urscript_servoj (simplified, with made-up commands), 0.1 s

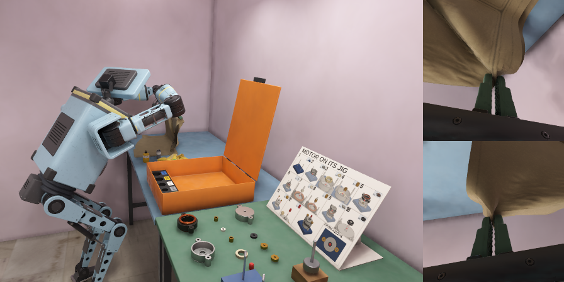R joints 146 13 -90 91 73 -92 86, 606 -29 245, 61 -11 -79, 17 99 0, 6. L joints 139 37 -97 58 91 -69 16, 756 336 191, 50 -5 -86, 10 99 0, 7. Torso joints 298. Base. Camera -454 -1606 642, 62 73 -28, 77 -64 5
right: servoj([2.5448, 0.2340, -1.5787, 1.5832, 1.2771, -1.6081, 1.4948])
right: rq_move(242)
left: servoj([2.4248, 0.6417, -1.6880, 1.0062, 1.5859, -1.2057, 0.2792])
left: rq_move(240)
set_torso([0.298])
set_base([0.000, 0.000, 0.0000])

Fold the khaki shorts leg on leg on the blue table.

right: servoj([2.5352, 0.2328, -1.5841, 1.5777, 1.2680, -1.6014, 1.4922])
right: rq_move(238)
left: servoj([2.4175, 0.6442, -1.6888, 1.0128, 1.5793, -1.1985, 0.2863])
left: rq_move(239)
set_base([0.000, 0.000, 0.0001])
